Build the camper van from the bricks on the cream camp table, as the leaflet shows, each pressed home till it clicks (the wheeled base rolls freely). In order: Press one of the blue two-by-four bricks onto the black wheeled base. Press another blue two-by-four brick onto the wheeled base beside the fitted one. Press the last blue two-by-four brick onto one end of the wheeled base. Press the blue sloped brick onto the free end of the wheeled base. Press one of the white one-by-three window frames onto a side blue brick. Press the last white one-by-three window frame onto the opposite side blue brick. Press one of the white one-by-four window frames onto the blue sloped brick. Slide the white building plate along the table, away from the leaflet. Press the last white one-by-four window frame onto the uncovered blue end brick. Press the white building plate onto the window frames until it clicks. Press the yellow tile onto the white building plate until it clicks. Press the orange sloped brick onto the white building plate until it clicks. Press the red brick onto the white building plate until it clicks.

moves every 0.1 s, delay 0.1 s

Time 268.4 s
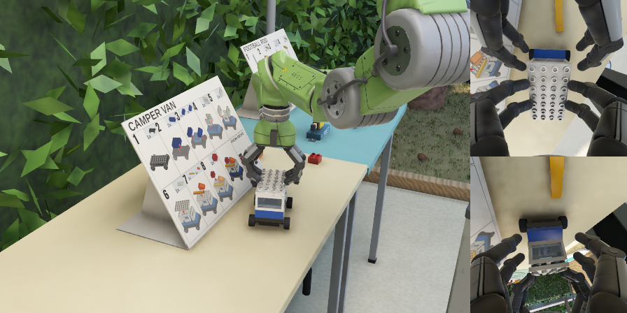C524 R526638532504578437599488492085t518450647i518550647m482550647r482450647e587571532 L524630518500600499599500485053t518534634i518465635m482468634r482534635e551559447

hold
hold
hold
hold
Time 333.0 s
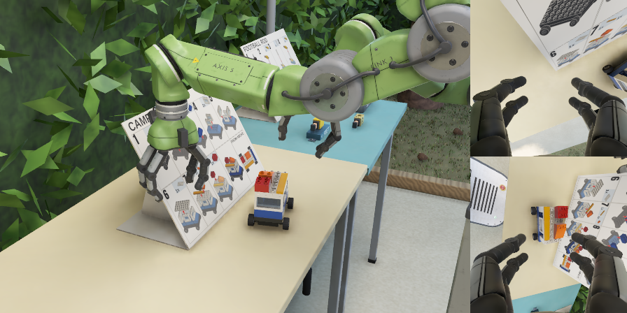C524 R539606515461592505409461516071t519457646i518544647m482544647r482456647e635576521 L472615479499600502584500555071t518543646i518457645m482457645r482543645e541553443

R484501493496499494500t500505500m500495500r500504500
R482500491495499493500t500505500i500495500m500495500r500505500
R481500491495500493500t500505500i500495500m500495500r500505500
R480501490495500492500t500505500i500495500m500495500r500505500
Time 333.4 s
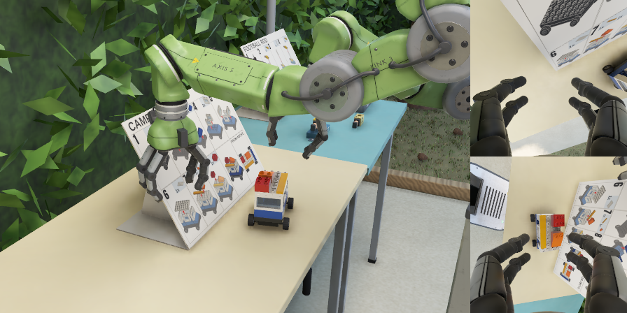C524 R531606512470595499406470517060t519463646i518539647m482538647r482461647e622579519 L472615479499600502584500555071t518543646i518457645m482457645r482543645e541553443

R479503490495500492500t500505500i500495500m500495500r500505500
R479504490494500492500t500505500i500495500m500495500r500505500
R482506491495500492500t500505500i500495500m500495500r500506500
R484509493496500492500t500505500i500494500m500495500r500506500
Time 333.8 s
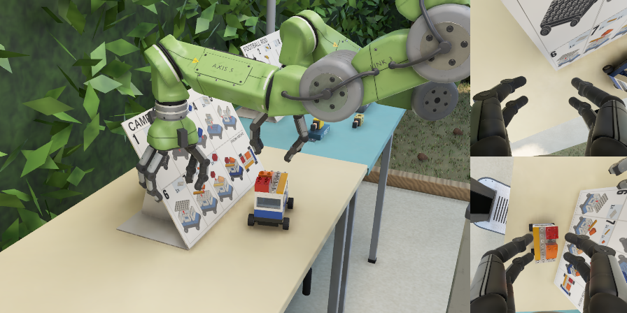C524 R522608508482598492403484519048t519470647i518533647m482533647r482466647e605579517 L472615479499600502584500555071t518543646i518457645m482457645r482543645e541553443

R487514494495500492500t500505500i500494500m500495500r500506500
R491517495495500493500t500505500i500494500m500495500r500506500
R495516498496500494500t500505500i500494499m500494499r500506499
R499513500497500495500t500505500i500494500m500494500r500506500
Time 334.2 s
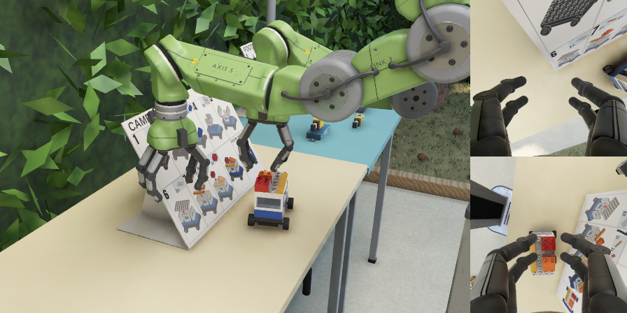C524 R517615505494599485402497520034t519476646i518526647m482527647r482474647e595578517 L472615479499600502584500555071t518543646i518457645m482457645r482543645e541553443

R501509500t500505500i500494500m500495500r500506500
R501506500t500505500i500495500m500495500r500505500
Rt500505500i500494500m500495500r500506500
Rt500505500i500495500m500495500r500506500
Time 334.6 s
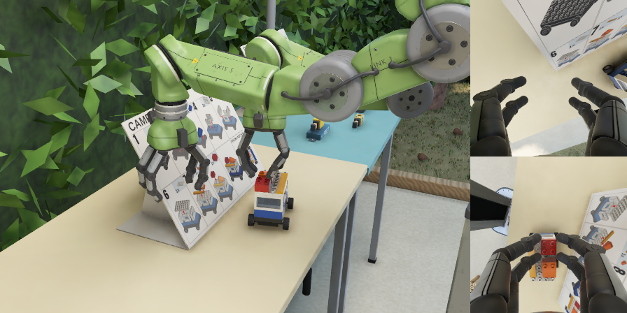C524 R517619505497599483402501520021t519482646i518520647m482520647r482480647e593578517 L472615479499600502584499555071t518543646i518457645m482457645r482543645e541553443

R501500500t500505500i500495500m500495500r500506500
R501500500t500505500i500494500m500495500r500506500
Rt500504500i500494500m500495500r500506500
Rm500495500
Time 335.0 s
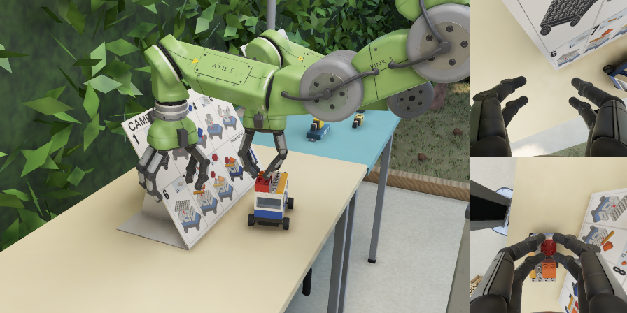C524 R517619505497599483402500520008t519489646i518513647m482515647r482487647e593578517 L472615479499600502584499555071t518543646i518457645m482457645r482543645e541553443

Rt500502500i500496499m500497499r500504499
Rt500501500i500499500m500498500r500501500
Rm500498500
Rt500499500
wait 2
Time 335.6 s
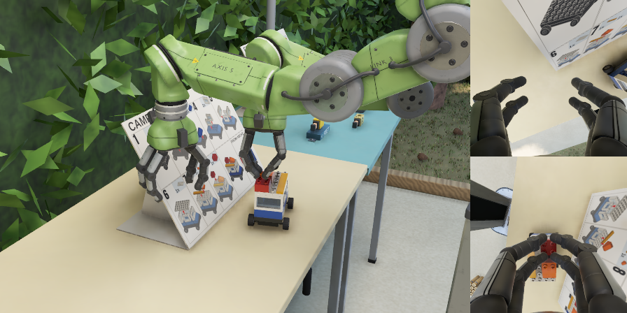C524 R517619505497599483402500520004t519490646i518510647m482510646r482491647e593578517 L472615479499600502584499555071t518543646i518457645m482457645r482543645e541553443

R502502500
R502505500
R502507500
R502507500
R502509501
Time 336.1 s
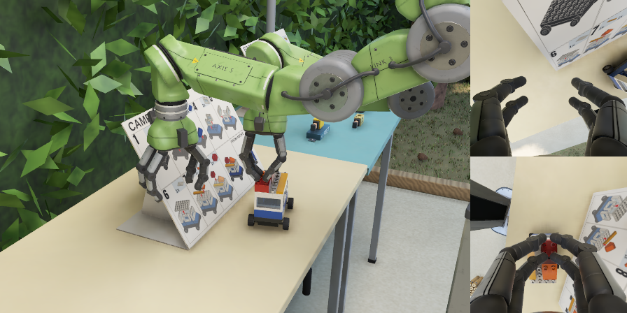C524 R517620505497599483402500520004t519490647i518510647m482509646r482491647e593578517 L472615479499600502584499555071t518543646i518457645m482457645r482543645e541553443

R502509501499500499500r500499500
R503511501m500501501
R504512500m500502502r500497502
R505511500499500499500m500504503
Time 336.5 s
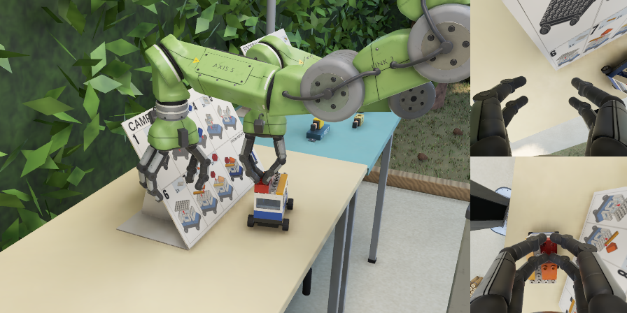C524 R517622505497598483402500520004t519490647i518510647m482507644r482493645e593578517 L472615479499600502584500555071t518543646i518457645m482457645r482543645e541553443

Rm500506504r500495504
R504508501r500494504
R503505500m500508505r500492504
R503502500500500500500m500509505r500491504
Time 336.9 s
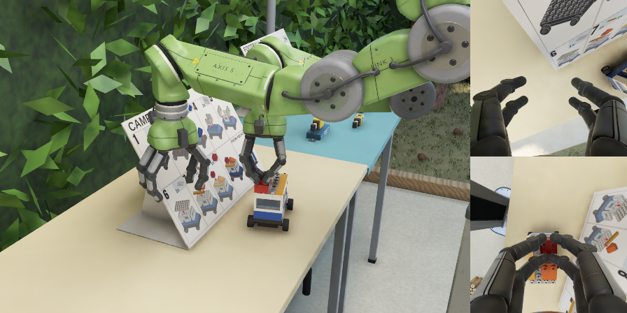C524 R517622505497598483402500520004t519490646i518510647m482506644r482494644e594578517 L472615479499600502584500555071t518543646i518457645m482457645r482543645e541553443

R502500500m500510505r500490505
R502496500m500510504r500490504
R502493500m500510504
R501494500m500504501r500499500
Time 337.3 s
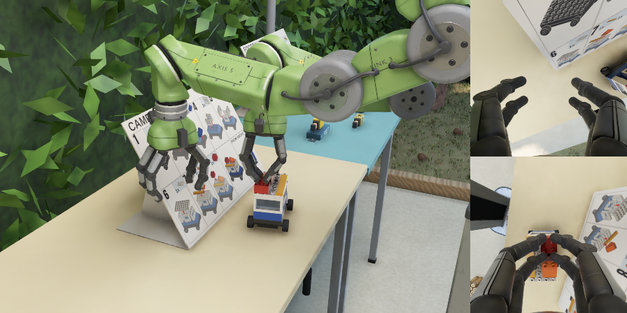C524 R517621505497599483402500520004t519490646i518510647m482512648r482487648e594578517 L472615479499600502584499555071t518543646i518457645m482457645r482543645e541553443

Rm500497498r500504498
Rm500494497r500505498
Rm500495498r500504499
R501499499m500497499r500503499
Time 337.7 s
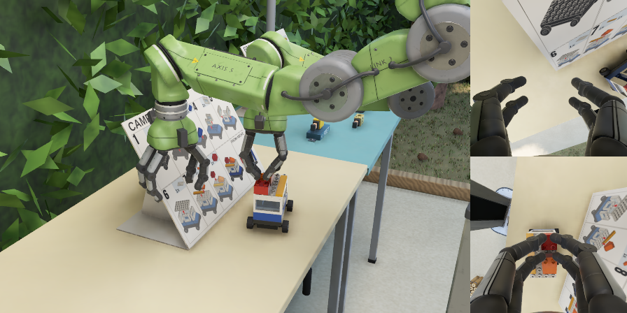C524 R517620505497598483402500520004t519490646i518510647m482513648r482488647e594578517 L472615479499600502584499555071t518543646i518457645m482457645r482543645e541553443

R500499496
R500498493
R499498490
R499499489
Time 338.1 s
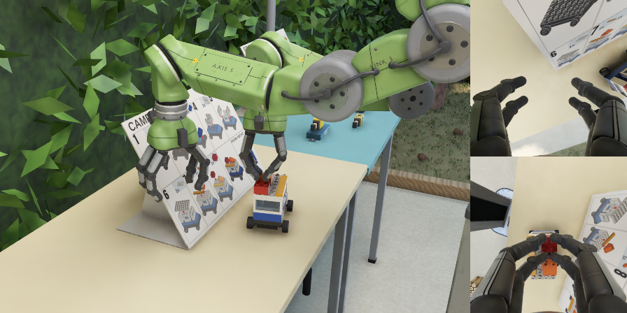C524 R517619503497598483402500520004t519490646i518510647m482510647r482490646e593578517 L472615479499600502584499555071t518543646i518457645m482457645r482543645e541553443

R499500492
R500500496
R501500498
hold
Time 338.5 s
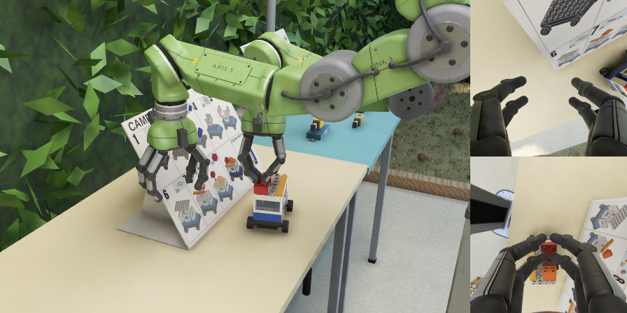C524 R516619500497598483402500520004t519490646i518510647m482510647r482490646e592578516 L472615479499600502584499555071t518543646i518457645m482457645r482543645e541553443

hold
hold
hold
R501503501
R501506502
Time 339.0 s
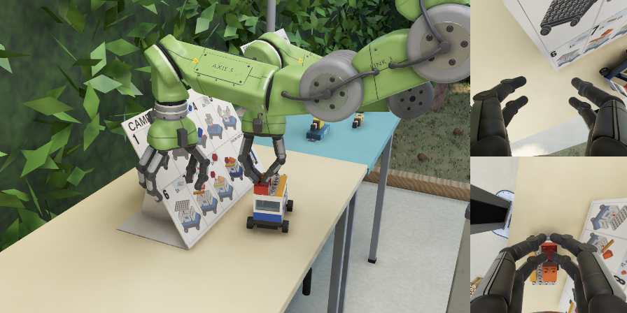C524 R516619500497598483402500520004t519490646i518510647m482510647r482490646e592578516 L472615479499600502584499555071t518543646i518457645m482457645r482543645e541553443

R501506501
R501506500
R502507500
R504509501500500499500
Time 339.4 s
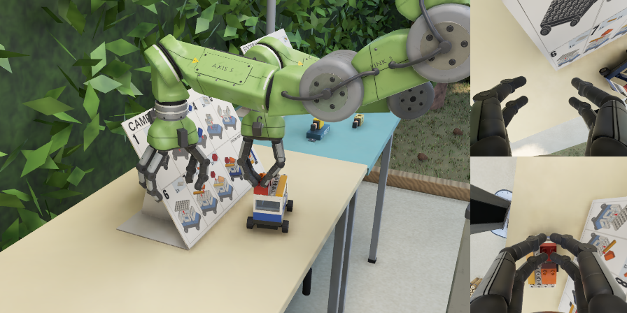C524 R516622500496598483402500520004t519490646i518510647m482509646r482491646e592578516 L472615479499600502584499555071t518543646i518457645m482457645r482543645e541553443

R505511501499500498500r500499501
R505513500
R505513500m500501502r500498502
hold
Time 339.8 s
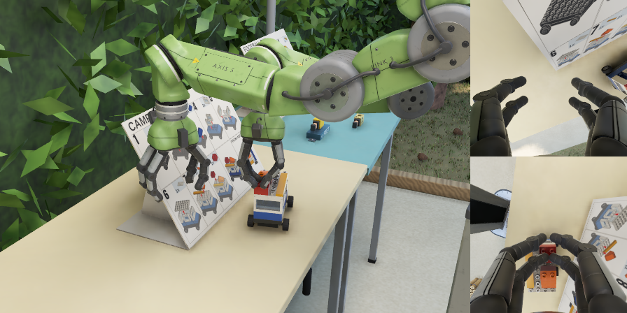C524 R516623500497598483402501520004t519490646i518510647m482508645r482493645e592578516 L472615479499600502584500555071t518543646i518457645m482457645r482543645e541553443

R500499500
R500492500500500501500
R501491499
R500492499501500501500
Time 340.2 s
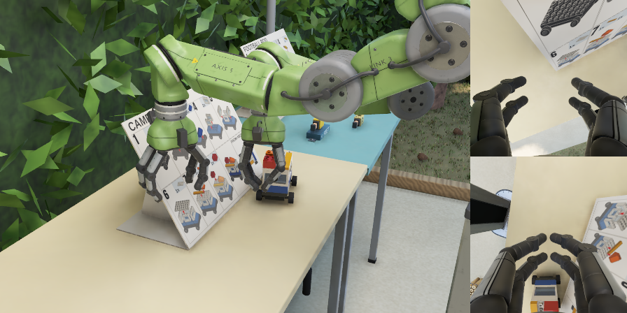C524 R516623500498598482402501520004t519490646i518510647m482510647r482490647e593578516 L472615479500600502584499555071t518543646i518457645m482457645r482543645e541553443

R500491500
R500490500
R501494500
hold
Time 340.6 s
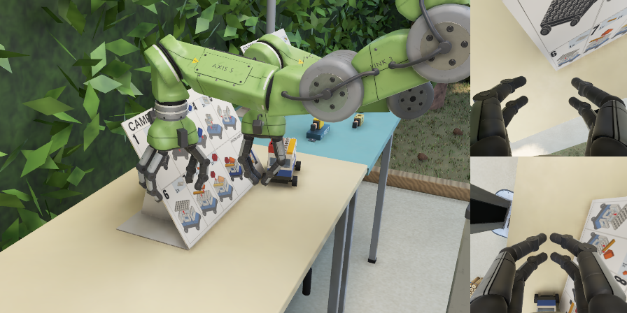C524 R516620500497599483402500520004t519490646i518510647m482510647r482490647e592578516 L472615479499600502584499555071t518543646i518457645m482457645r482543645e541553443

hold
hold
hold
hold
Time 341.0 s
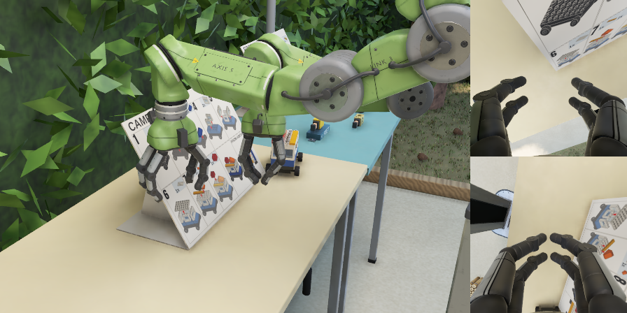C524 R516620500497599483402500520004t519490646i518510647m482510647r482490647e592578516 L472615479499600502584499555071t518543646i518457645m482457645r482543645e541553443

R502499501
hold
R501500500
R501500500
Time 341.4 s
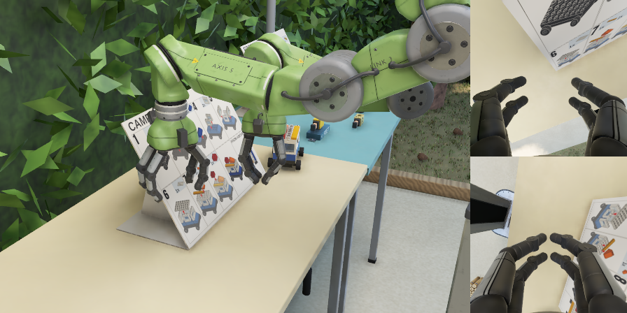C524 R516620500497599483402500520004t519490646i518510647m482510647r482490647e592578516 L472615479499600502584499555071t518543646i518457645m482457645r482543645e541553443

hold
hold
hold
hold
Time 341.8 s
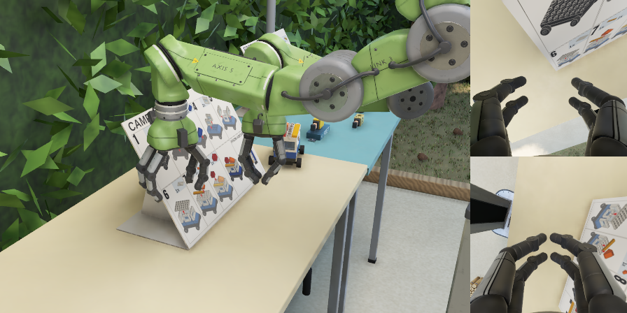C524 R516620500497599483402500520004t519490646i518510647m482510647r482490647e592578516 L472615479499600502584499555071t518543646i518457645m482457645r482543645e541553443

hold
hold
R502499506t500495500i500505500m500505500r500495500
R504499513t500489500i500511500m500511500r500489500
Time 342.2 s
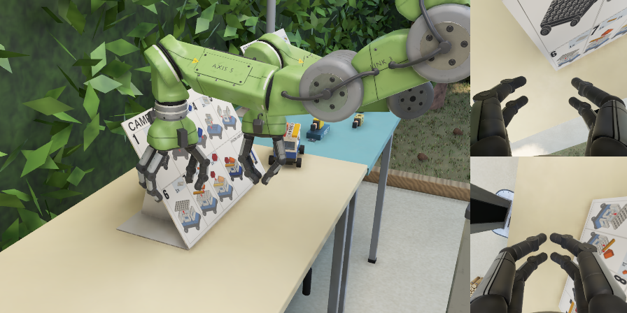C524 R516620501497599483402500520004t519490646i518510647m482510647r482490647e592578516 L472615479499600502584499555071t518543646i518457645m482457645r482543645e541553443

R507499525501500500500t500485500i500516500m500516500r500484500
R510498536502500500500t500483500i500518500m500518500r500482500
R512498545503500500500t500483500i500518500m500518500r500482500
R513498550503500499500t500483500i500518500m500518500r500482500
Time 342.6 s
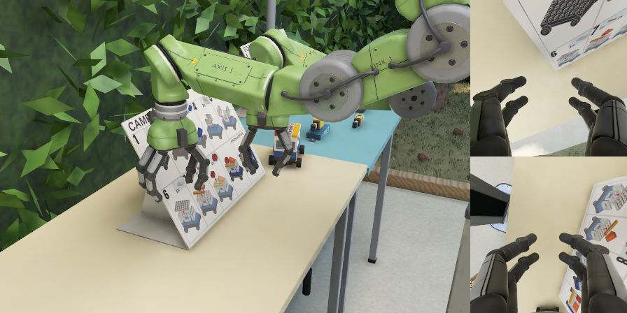C524 R519619513497599485402500520040t519471647i518528647m482528647r482472647e595578518 L472615479500600502584499555071t518543646i518457645m482457645r482543645e541553443

R513498552503500499500t500483500i500518500m500518500r500481500
R513498552503500499500t500486500i500515500m500515500r500485500
R513498552504500499500
R513498552504500499500m500505499r500496499
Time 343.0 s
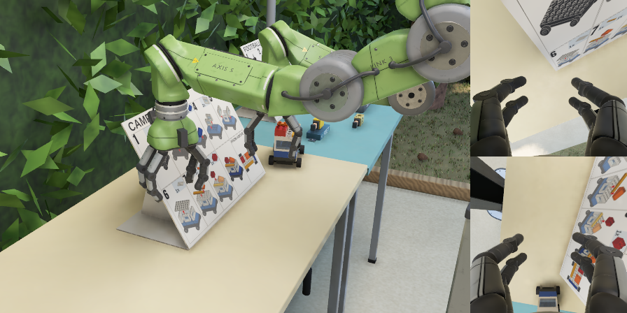C524 R525618536498599488402500520081t519451647i518548647m482548647r482452647e597578521 L472615479499600502584499555071t518543646i518457645m482457645r482543645e541553443

R513498552504500499500
R513498552503500499500
R513497552503500499500
R513497552504500499500
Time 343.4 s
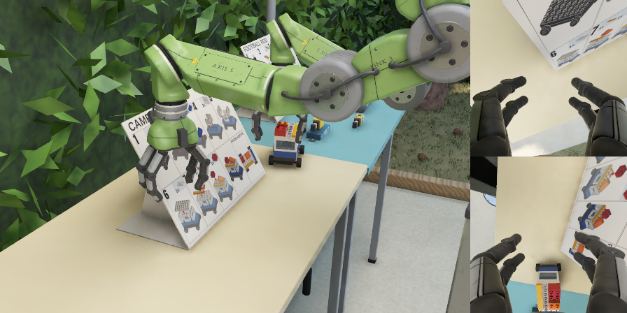C524 R530618558499600492402500520085t519449647i518550647m482551646r482449647e596576526 L472615479499600502584499555071t518543646i518457645m482457645r482543645e541553443

R513497552504500499500
R512497552504500500500
R512498551504500500500
R513498550503500499500
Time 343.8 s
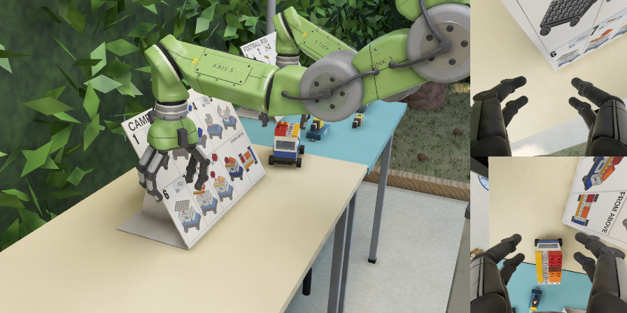C524 R536617581499600496402500520085t519449647i518550647m482551646r482449647e592574533 L472615479499600502584499555071t518543646i518457645m482457645r482543645e541553443

R511497543503500499500
R509497535
R506498524502500500500
R504498514502500500500
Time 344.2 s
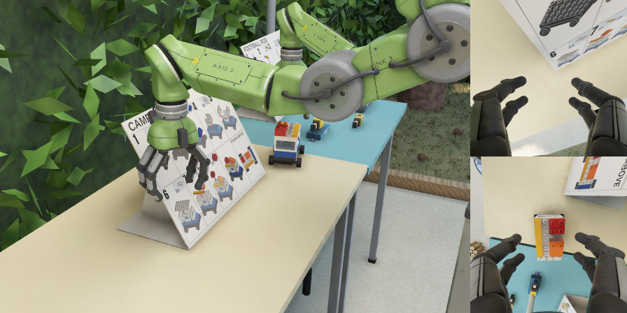C524 R540616599500600498402500520085t519449647i518550647m482551646r482449647e589572542 L472615479499600502584500555071t518543646i518457645m482457645r482543645e541553443

R502498506
hold
hold
hold
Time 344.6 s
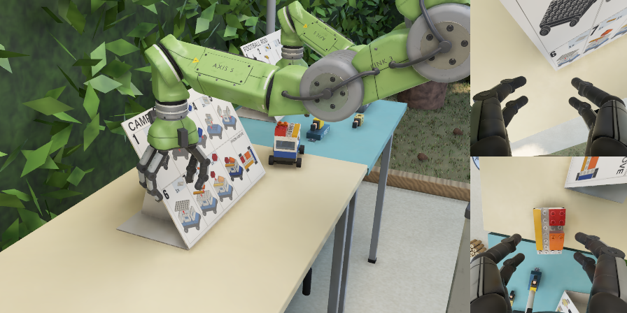C524 R541616601500600500402500520085t519449647i518550647m482551646r482449647e589571544 L472615479499600502584500555071t518543646i518457645m482457645r482543645e541553443

hold
hold
R500499499
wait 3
R500505499t500506500i500496500m500495500r500505500
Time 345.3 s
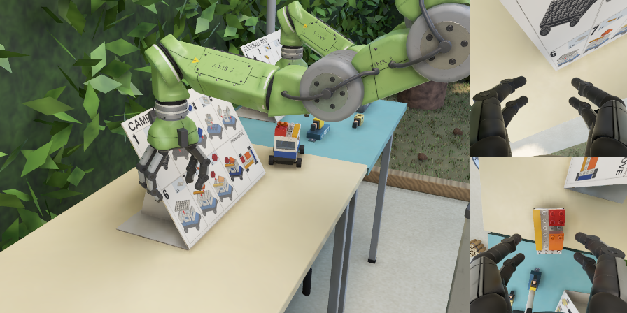C524 R540616601500600500402500520085t519449647i518550647m482551646r482449647e589571544 L472615479499600502584500555071t518543646i518457645m482457645r482543645e541553443

R500511499
R500517499m500495500r500505500
R501521499t500499500
R501522499t500504500i500492500m500491500r500509500
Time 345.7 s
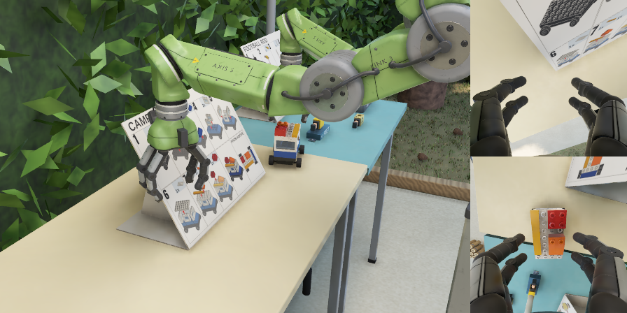C524 R540622601500600500402500520076t519455647i518547647m482546646r482454646e589572544 L472615479499600502584500555071t518543646i518457645m482457645r482543645e541553443

R501519499t500501500i500498500m500499500r500501500
R501514499t500504500i500492499m500493500r500507500
R501509499t500498500i500502500m500503500r500496500
R501506500i500503500
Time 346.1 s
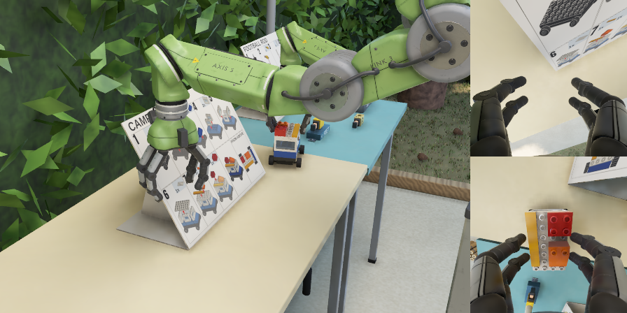C524 R540630601500600499402500520068t519457647i518541647m482541646r482460647e590573543 L472615479499600502584500555071t518543646i518457645m482457645r482543645e541553443

R500503500t500498500
hold
R501500499
Rt500503500i500498500m500497500r500503500
R501499499t500508500i500492500m500495500r500509500
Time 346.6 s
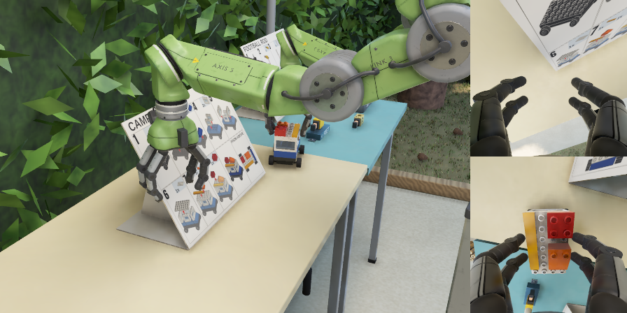C524 R540631601500600500402500520074t519455647i518545647m482545646r482455647e590573543 L472615479499600502584500555071t518543646i518457645m482457645r482543645e541553443

Rt500506500i500490500m500495500r500505500
Rt500505500i500495500m500495500r500505500
Rt500500499i500500499m500495500r500501500
Rm500495500
Rt500506499i500491499m500493499r500508499
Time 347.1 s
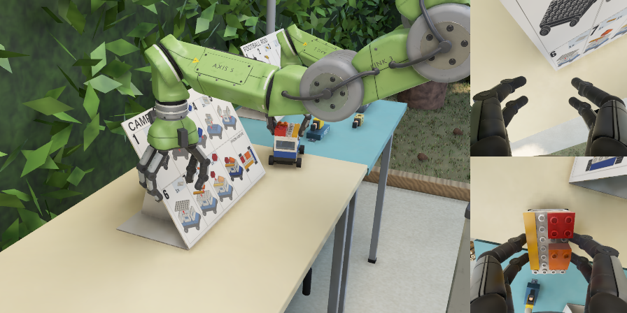C524 R540631601500600500402500520062t519461646i518539647m482538647r482461647e590573542 L472615479499600502584500555071t518543646i518457645m482457645r482543645e541553443

Rt500512499i500483498m500485498r500516498
Rt500516498i500478496m500479496r500522496
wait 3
R501497499
R501494499
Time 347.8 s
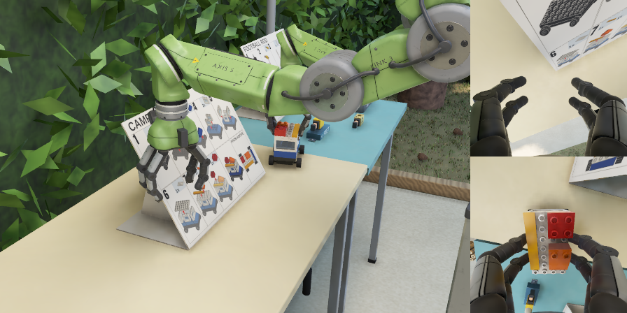C524 R540631601500600500402500520058t519463646i518537646m482537646r482463647e590573542 L472615479499600502584500555071t518543646i518457645m482457645r482543645e541553443

R501491499
R502490498
R502493497
hold
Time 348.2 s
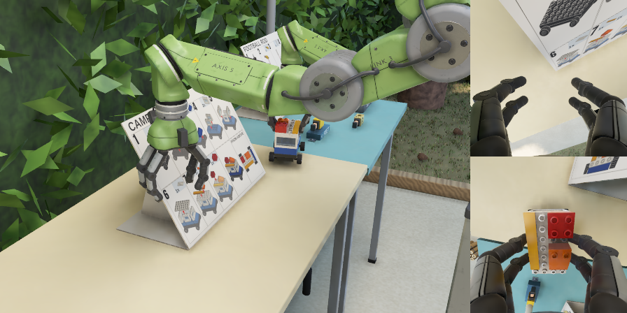C524 R541628601500600500402500520058t519463646i518537646m482537646r482463647e590573542 L472615479499600502584500555071t518543646i518457645m482457645r482543645e541553443

hold
hold
R505498495
R510497490
R513496481
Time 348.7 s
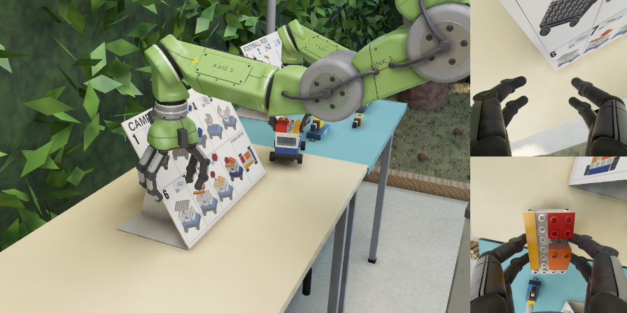C524 R541628600500600500402500520058t519463646i518537646m482537646r482463647e591574541 L472615479499600502584500555071t518543646i518457645m482457645r482543645e541553443

R514495471
R510495459
R504495450
R497496446
